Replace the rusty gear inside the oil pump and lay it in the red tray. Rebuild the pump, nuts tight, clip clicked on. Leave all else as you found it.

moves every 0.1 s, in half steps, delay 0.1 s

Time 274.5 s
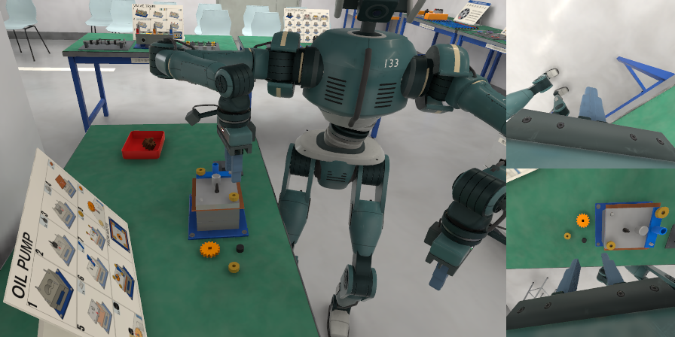C532 R492606416500600500469500595040e447558476 L591630361500600500426500433000e654575403

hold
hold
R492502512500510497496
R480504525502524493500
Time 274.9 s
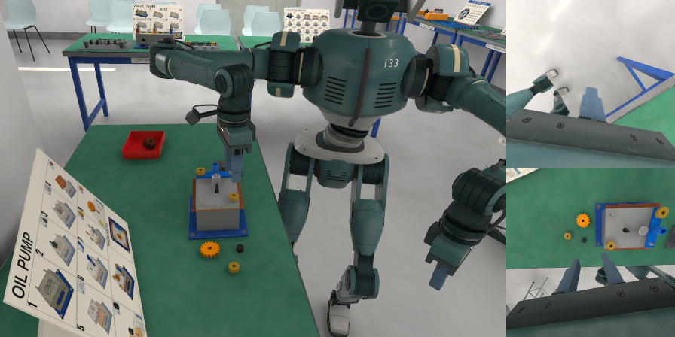C532 R490606418501600500475500597036e447558477 L591631361500600500426500433000e654575403

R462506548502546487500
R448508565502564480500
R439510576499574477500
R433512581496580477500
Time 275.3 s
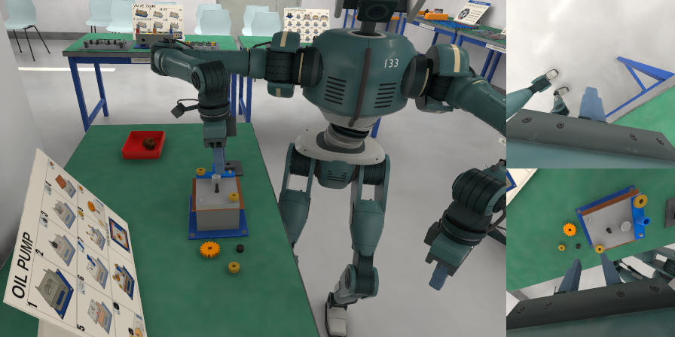C532 R479608432516599496523501597036e443562500 L591630361500600500426500433000e654575403

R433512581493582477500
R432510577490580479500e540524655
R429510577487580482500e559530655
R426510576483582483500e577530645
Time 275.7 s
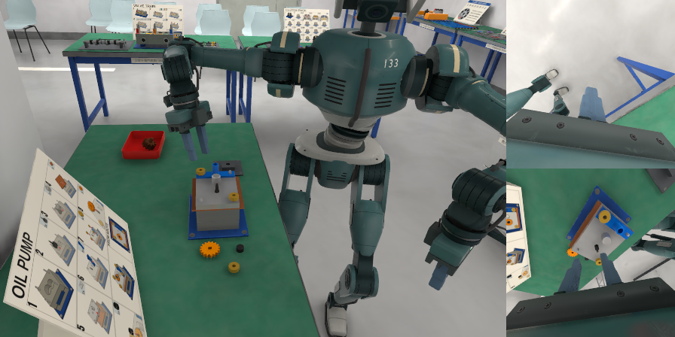C532 R466610447522595477570500571036e452568534 L591631361500600500426500433000e654575403

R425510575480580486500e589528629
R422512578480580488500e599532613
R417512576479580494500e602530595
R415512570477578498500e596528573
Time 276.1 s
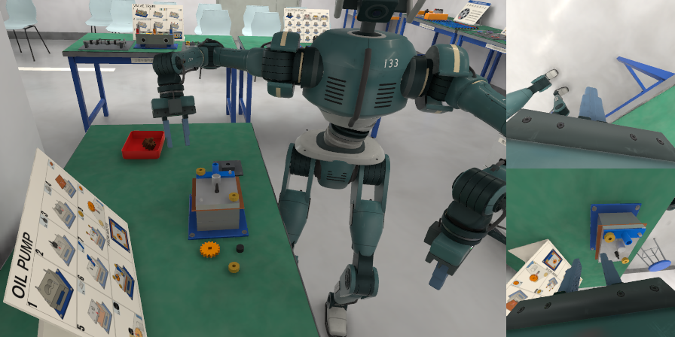C532 R447613466505586450599500511036e473574559 L591630361500600500426500433000e654575403

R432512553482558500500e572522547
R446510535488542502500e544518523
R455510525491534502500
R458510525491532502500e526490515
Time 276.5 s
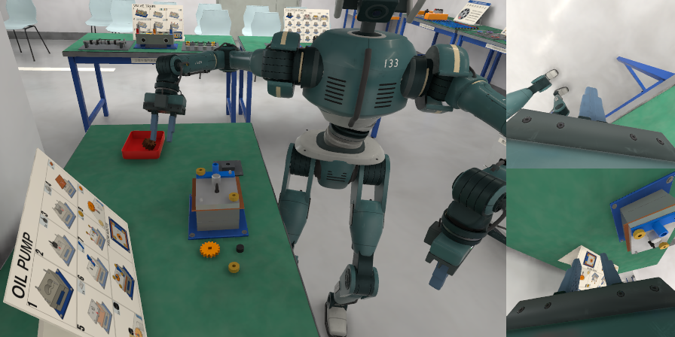C532 R435616474487581443598500478036e485579566 L591630361500600500426500433000e654575403

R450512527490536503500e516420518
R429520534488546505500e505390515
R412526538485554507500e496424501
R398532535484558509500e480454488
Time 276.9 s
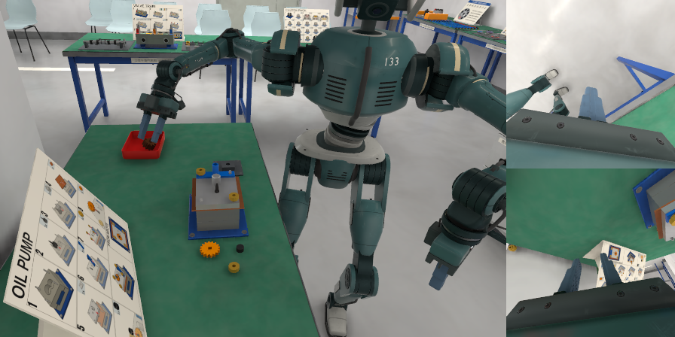C532 R422619480467576444586500450036e486563568 L591631361500600500426500433000e654575403

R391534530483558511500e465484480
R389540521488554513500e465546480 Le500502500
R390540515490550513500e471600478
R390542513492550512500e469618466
